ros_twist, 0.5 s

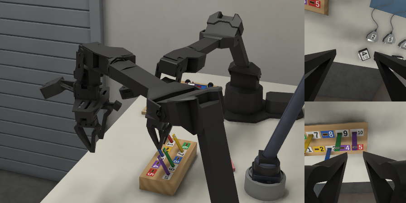R 264 30 129, 11 -3 -99, 17 99 -1, 27. L 391 158 191, -1 5 -100, 1 100 5, 66. Camera 99 1111 744, 15 -89 -42, -99 -17 0

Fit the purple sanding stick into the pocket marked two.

right_twist: {linear: {x: 0.003, y: -0.004, z: -0.079}, angular: {x: 0.00, y: 0.00, z: 0.00}}
right_gripper: {position: 0.027}
left_twist: {linear: {x: 0.000, y: 0.000, z: 0.001}, angular: {x: 0.00, y: 0.00, z: 0.00}}
left_gripper: {position: 0.066}
